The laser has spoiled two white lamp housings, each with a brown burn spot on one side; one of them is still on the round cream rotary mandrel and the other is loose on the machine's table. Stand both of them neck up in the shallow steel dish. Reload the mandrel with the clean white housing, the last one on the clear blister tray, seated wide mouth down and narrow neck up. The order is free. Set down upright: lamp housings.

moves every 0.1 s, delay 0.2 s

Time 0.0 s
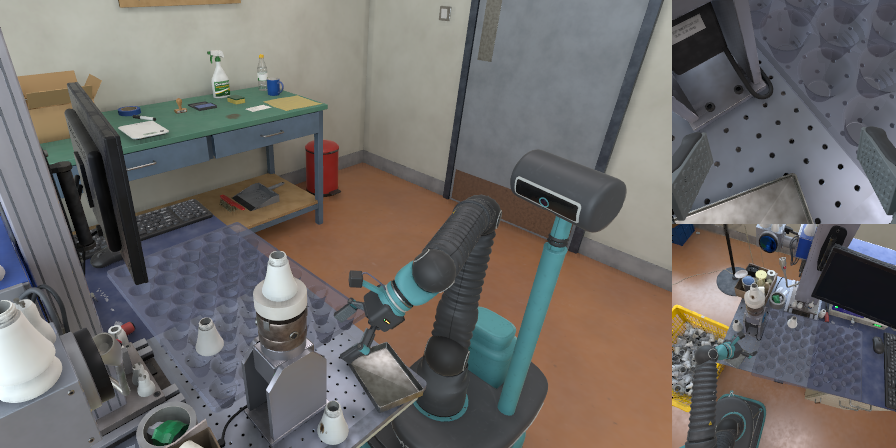C530 R505658413427568494488495599096e594634499

hold
R500497500
R500491500e500491500
R500482500e500482500
R500476500e500477500
R500473500e500478499
R500476500e500479499
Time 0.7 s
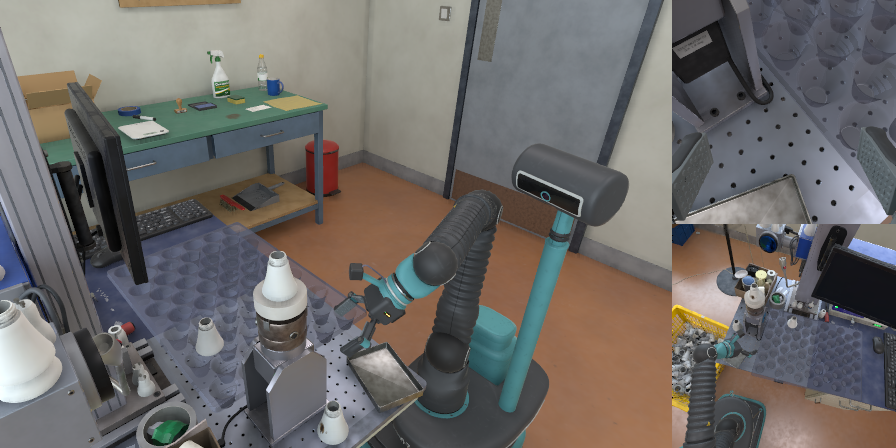C530 R505651413427568494488495599096e594628499

R500480500e500479500
R500483500e500479501
R500489500e501482501
R500496500
hold
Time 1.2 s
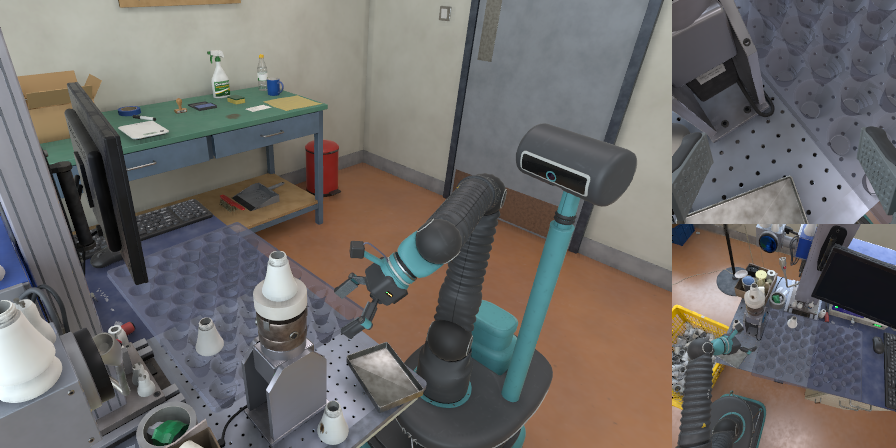C530 R505641413427568494488495599096e594617499

hold
hold
hold
R499488497500499500500
R498475494499497501500
R496464492499495501500
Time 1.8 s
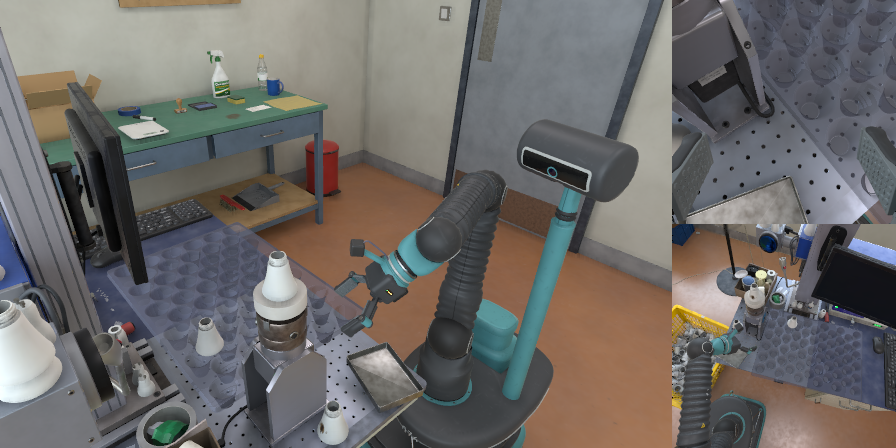C530 R505641413427568494488495599096e593617499

R495458490498494502500
R494454487498493502500
R493452486498492502500
R491453485498491503500
R490454483498491503500
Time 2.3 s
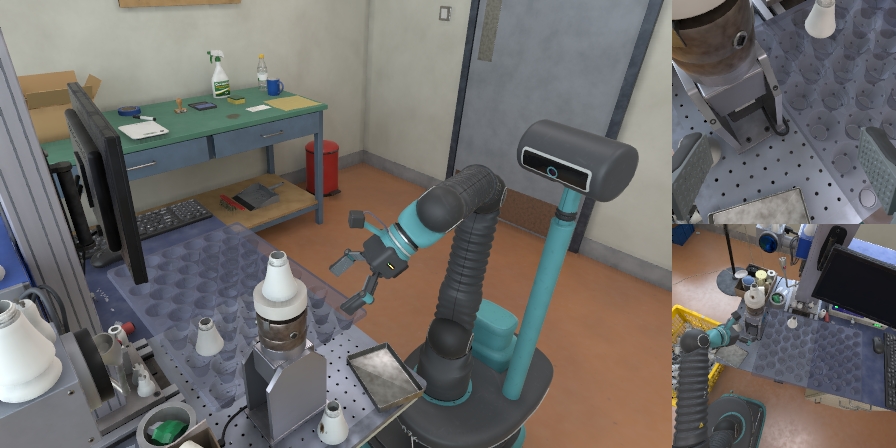C530 R502620407427566485478497597096e591616493

R489454482498492503500
R488455481498492503500
R487458480498492503500
R486461480498493502500
R488469483498495502500
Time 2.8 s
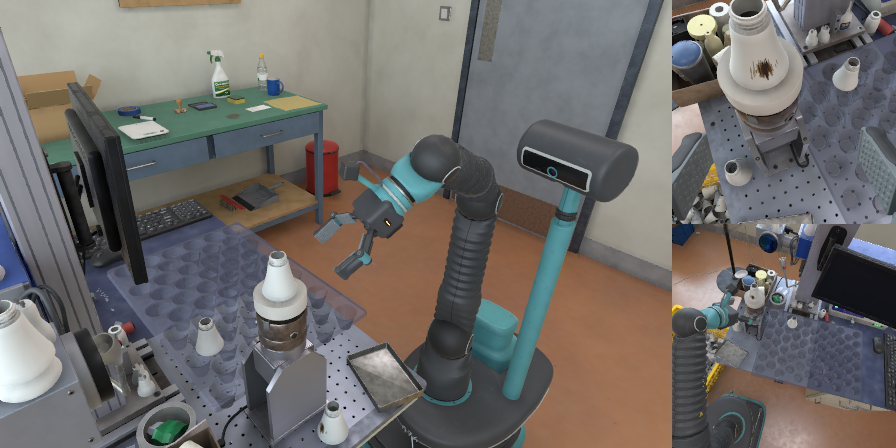C530 R497596398427562472463499593096e582614479

R491477487499497502500
R495487493499498501500
R497496497
hold
hold
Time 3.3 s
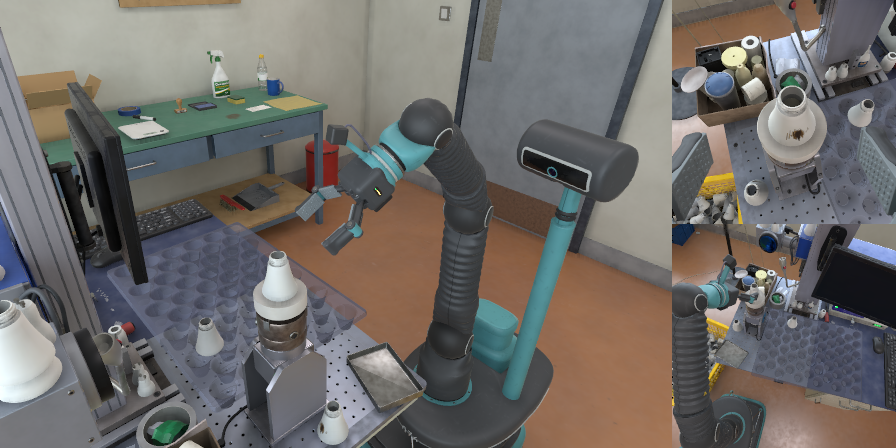C530 R493584392428560465456500590096e575615469

R500500500
R495503499500501500460
R486509497500501500460
R479515494500501500460
R476518493500501500460
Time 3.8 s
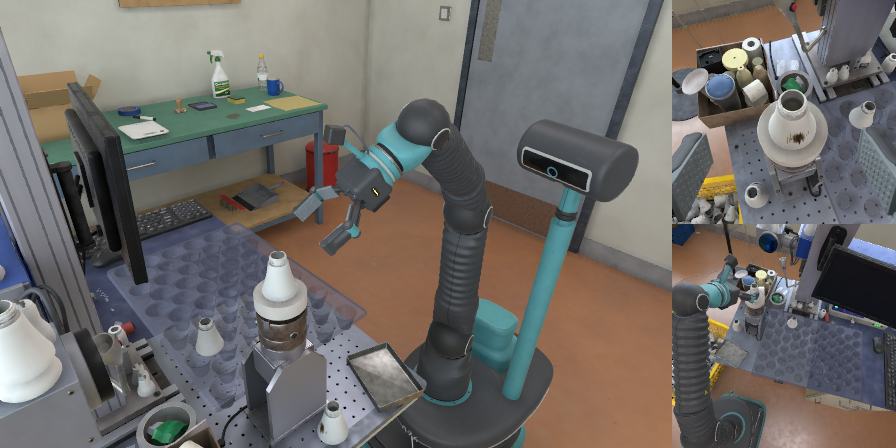C530 R490585391428560466457500590093e575615469

R478517493
R483514494
R490508496
hold
R499500500
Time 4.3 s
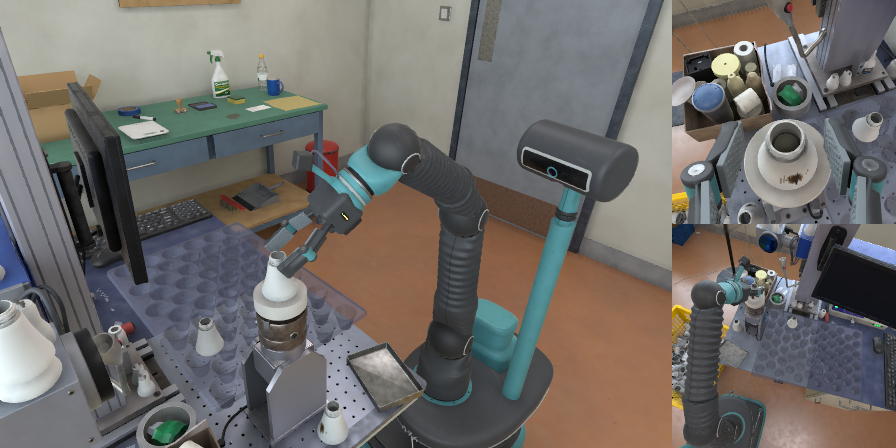C530 R480593388428560466458500591056e572615467

R500500500500500500468
hold
hold
hold
hold
